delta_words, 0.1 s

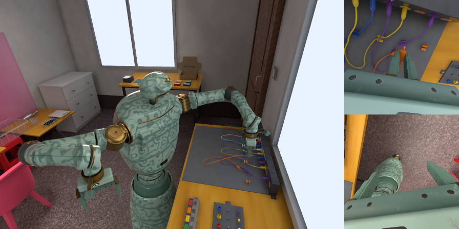R -287 601 460, 0 100 1, -91 0 -42, 110. L 398 731 824, 5 100 -6, -25 -5 -97, 12. Base. Camera 860, -2 48 88, 100 5 0

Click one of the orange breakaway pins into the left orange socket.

R away 1 tipaway 0 L right 27 down 42 near 38 tipaway 3 tipleft 1 close 12 B500500500
